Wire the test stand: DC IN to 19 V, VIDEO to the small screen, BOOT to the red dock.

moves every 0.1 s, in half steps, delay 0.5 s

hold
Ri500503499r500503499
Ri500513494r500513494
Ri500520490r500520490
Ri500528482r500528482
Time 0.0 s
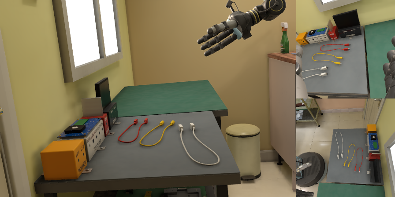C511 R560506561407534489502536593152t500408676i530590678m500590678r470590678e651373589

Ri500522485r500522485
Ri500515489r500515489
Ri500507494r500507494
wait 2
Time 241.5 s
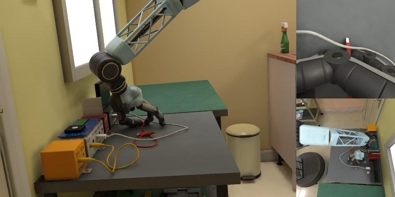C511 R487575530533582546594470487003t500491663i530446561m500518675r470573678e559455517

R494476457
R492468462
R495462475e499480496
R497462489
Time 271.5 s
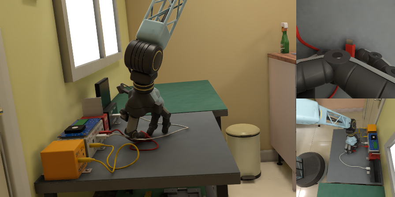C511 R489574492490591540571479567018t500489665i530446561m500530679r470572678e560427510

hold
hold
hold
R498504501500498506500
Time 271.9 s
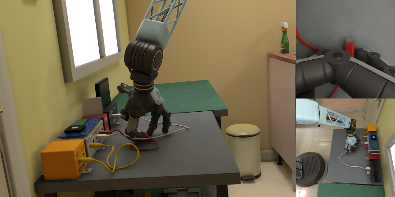C511 R489574492490591540571478567016t500489665i530446561m500529679r470572678e560427510

R498502499503498509500
R498500499503500509500
R501500498504500507500
R500500500
R500500500501500502500m500496500
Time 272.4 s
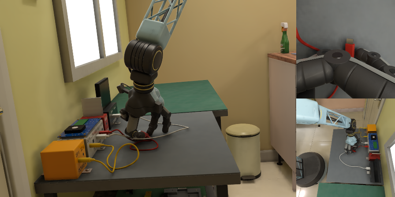C511 R489574492490591540571478567016t500489665i530446561m500529679r470572678e560427510

hold
Rm500497501
Rm500496501
hold
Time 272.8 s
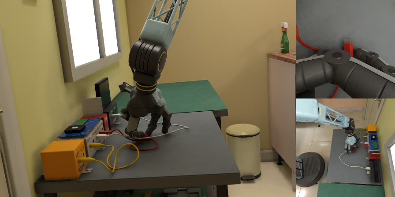C511 R489574492485589543572480566012t500489665i530446561m500525679r470572678e560425507

Rm500496500
Rm500496500
hold
hold
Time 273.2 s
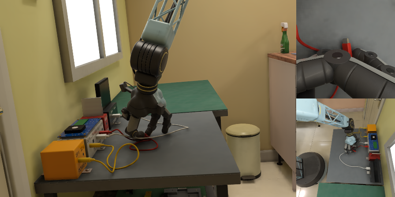C511 R489573492485589543572480566010t500489665i530446561m500523679r470572678e560425506

hold
hold
Rt500506500
Rt500512497
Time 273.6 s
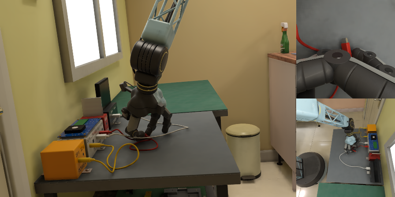C511 R489573492485589543572480566009t500489665i530446561m500522680r470572678e560425506

Rt500513496
Rt500518491
Rt500517490
Rt500517490
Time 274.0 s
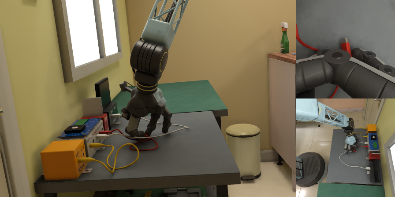C511 R489573492485589543573480566009t500489665i530446561m500522681r470572678e560425506

Rt500512492
Rt500500499
Rt500492505
Rt500489507
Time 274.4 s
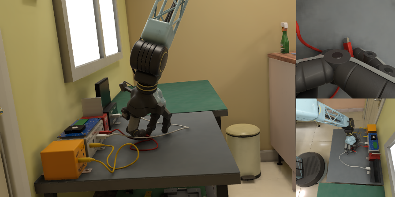C511 R489573492485589543572480566002t500498664i530446561m500524681r470572678e560425506

Rt500491506
hold
hold
hold
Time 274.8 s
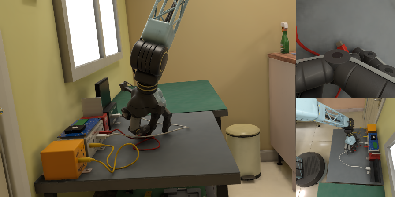C511 R489573492485589544573480566000t500513655i530446561m500523681r470572678e560425506

hold
R498502499504498499500
R499500498509496498500
R499498496511496497500
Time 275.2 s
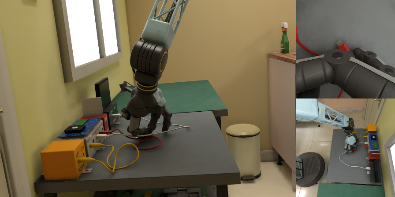C511 R489573492485589544573480566000t500503661i530446561m500523681r470572678e560425506

R501496498511498499500t500500498m500496500
Rt500498499m500496500
R500498500504500499500t500499498
Rt500499500
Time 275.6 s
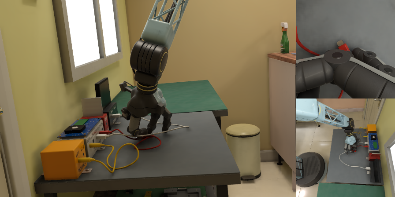C511 R489573492485588545572479566000t500502662i530446561m500522681r470572678e560425505

Rt500500501
Rm500498500
Rt500500502m500497500
Rt500490505m500508500
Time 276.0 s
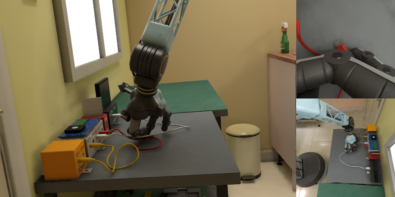C511 R489573492485585550571474566000t500502661i530446561m500518681r470572678e559426501

Rt500489504m500506499
Rt500491501m500506499
Rt500491501m500508500
Rt500496501m500506501
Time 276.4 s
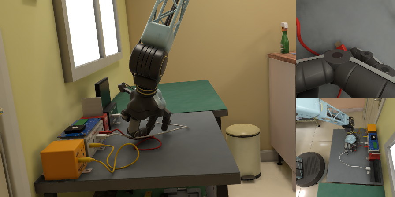C511 R489572492486585551571473565000t500501661i530446561m500517681r470572678e559426500

Rt500498501m500504501
Rt500500501
Rt500501500
Rt500502498
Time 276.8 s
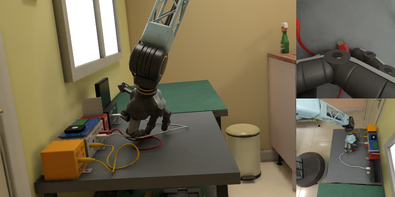C511 R489572492486585551571473565006t500493664i530446561m500522680r470572678e559426500

Rt500502497
Rt500501499
Rt500499501m500500499
Rm500502498
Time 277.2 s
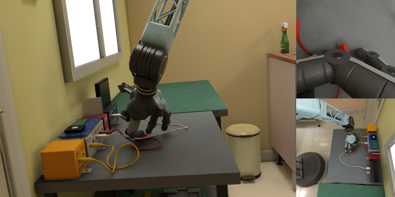C511 R489572492486585551571473565015t500489665i530446561m500528681r470572678e559426500

Rt500499502
R502496499t500499502
R505486497
R511478493
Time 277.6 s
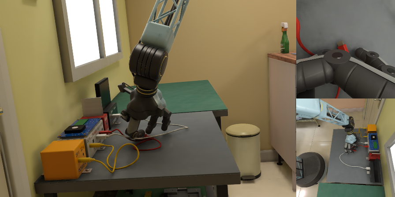C511 R489572492486585551571473565014t500491663i530446561m500528681r470572678e559426500

R521474485m500500499
R524478482m500501499
R522480483e506478502
R518486489
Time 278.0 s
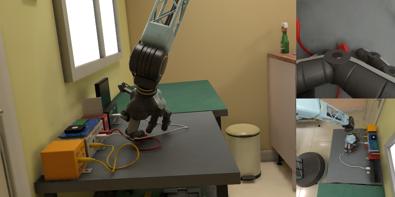C511 R489572492486585551571473565016t500490665i530446561m500529680r470572678e559426500

hold
R503498497
hold
hold
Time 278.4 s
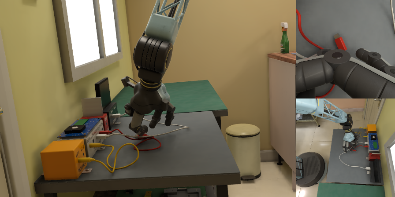C511 R493567489485585551571473566017t500489666i530446561m500530679r470572678e561420499

R493508504496488501500
R486514506494478500500
R485514510494472500500
R485514508493472502500
